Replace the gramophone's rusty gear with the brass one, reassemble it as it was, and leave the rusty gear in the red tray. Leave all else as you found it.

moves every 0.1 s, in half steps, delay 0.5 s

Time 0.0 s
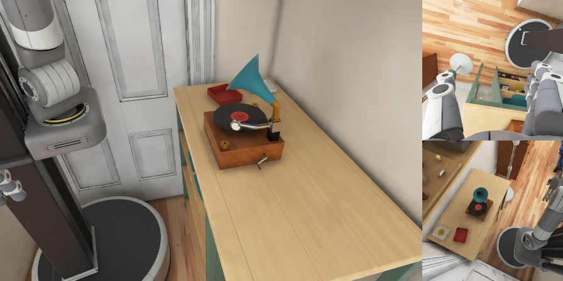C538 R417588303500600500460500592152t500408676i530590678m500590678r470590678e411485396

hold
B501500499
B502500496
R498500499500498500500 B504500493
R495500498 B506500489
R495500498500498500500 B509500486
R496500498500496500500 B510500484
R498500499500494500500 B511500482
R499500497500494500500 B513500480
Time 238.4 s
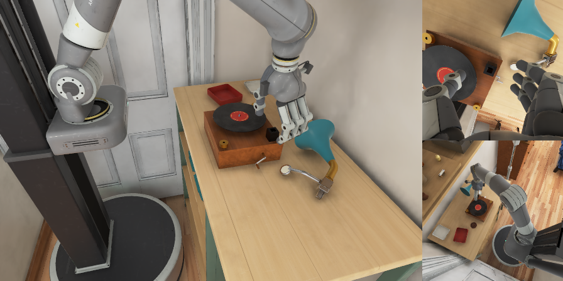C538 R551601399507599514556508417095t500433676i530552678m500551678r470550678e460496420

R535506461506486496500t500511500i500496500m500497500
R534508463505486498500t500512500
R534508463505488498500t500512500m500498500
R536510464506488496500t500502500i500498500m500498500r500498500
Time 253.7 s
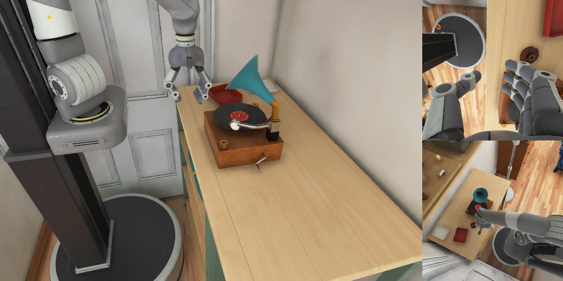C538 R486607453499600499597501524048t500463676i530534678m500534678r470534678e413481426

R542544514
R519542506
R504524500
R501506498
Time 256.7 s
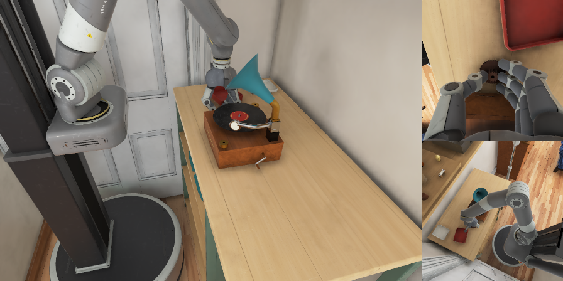C538 R511628464500600500597500526019t500477676i530518678m500520679r470518678e454493417

Ri500494500r500495500
Rt500504499i500499499m500496499r500499499
Rt500507498i500499498m500495498r500498498
R500496500t500510497i500498498m500493498r500498498
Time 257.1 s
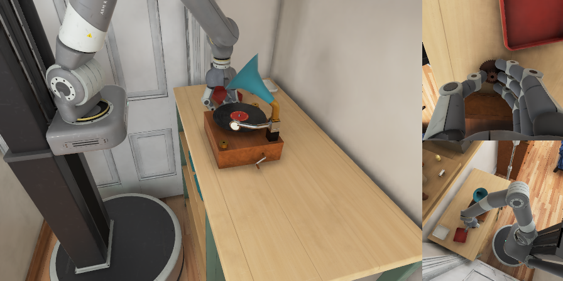C538 R511628464500600500597500526020t500476676i530511678m500520679r470511679e454493417

R500478500
R501460503500502500500t500508497m500492497r500498499
R501458513500516500500i500498499m500491497r500498499
R505464528500530500500m500490497
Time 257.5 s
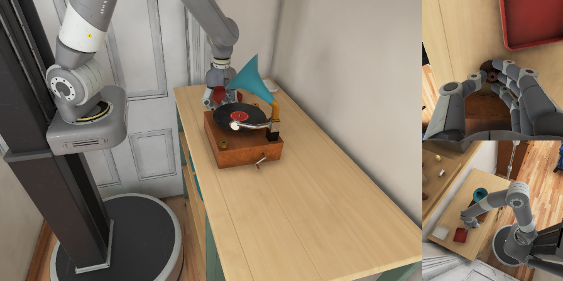C538 R511628464500600500597500526018t500478676i530508677m500519678r470507677e455493417

R508476545500546500500i500499500
R510486557500560500500
R509490563500564500500
R512492562502564501500
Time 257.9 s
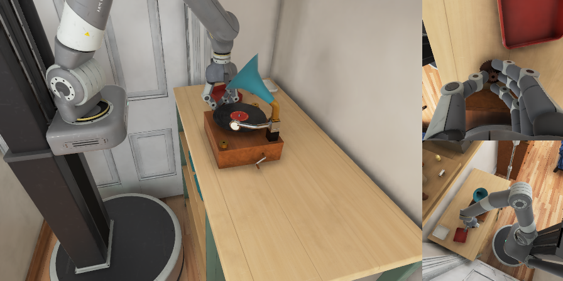C538 R511621466500600500598500518017t500480675i530506676m500520679r470505676e450491417

R510494561502564501500e522514529
R510494561500564500500e518514532
R510494561501564498500e514512537
R511496560501562498500
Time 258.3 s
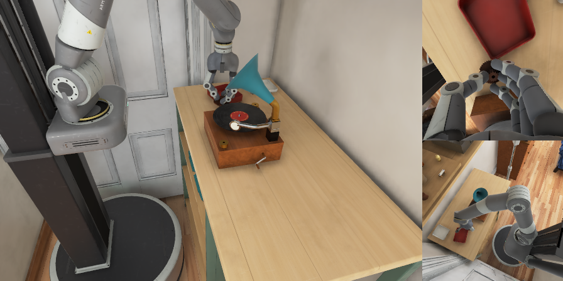C538 R513618476500600500598500479017t500480675i530505676m500520679r470505676e452491424

R508502550501556498500
R505514542501546498500
R504532526500526500500
R502548510502508501500
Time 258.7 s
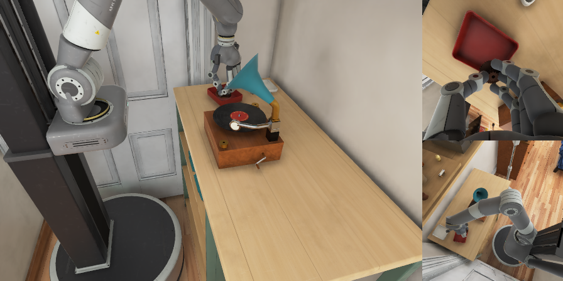C538 R515617490500600500576500435017t500480675i530505676m500520679r470505676e456495432

R503542499
R499526497501500498500
hold
R497502501
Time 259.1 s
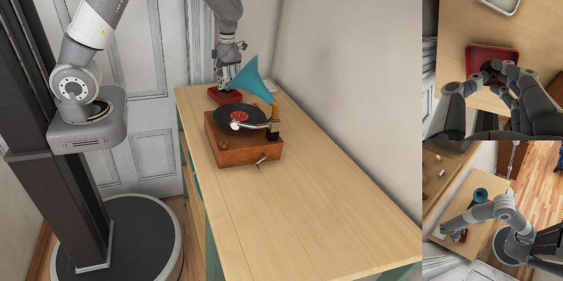C538 R517621499500600500551500414017t500480675i530505676m500520679r470505676e460498439

hold
R500500500t500506498m500489496
R500502500t500504499m500492497
Rt500502500m500497499
